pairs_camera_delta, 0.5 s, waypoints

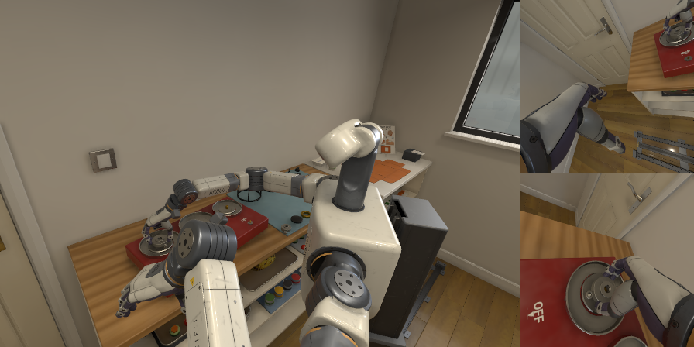R -379 248 963, -6 90 42, -99 0 -14, 51, tips 15 13 125, 24 79 126, 6 80 126, -10 43 56, -22 42 51. L -192 263 502, -6 90 42, 97 15 -18, 96, tips 15 12 123, 21 -106 124, 4 -106 125, -13 -107 122, -28 -104 102. Base. Camera 754, 6 -90 -42

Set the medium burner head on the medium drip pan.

R: position x=-1 y=+7 z=+3 rotation rx=-0.2 ry=-0.3 rz=+0.1 grip=-15 thumb thumb_x=+1 thumb_y=+9 thumb_z=-1 index index_x=-1 index_y=-4 index_z=-1 middle middle_x=+0 middle_y=-5 middle_z=-1 ring ring_x=+0 ring_y=+0 ring_z=+0 little little_x=+0 little_y=+0 little_z=+0 | L: position x=+0 y=+0 z=+1 | base forward=+0 left=+0 turn_left=+0.0
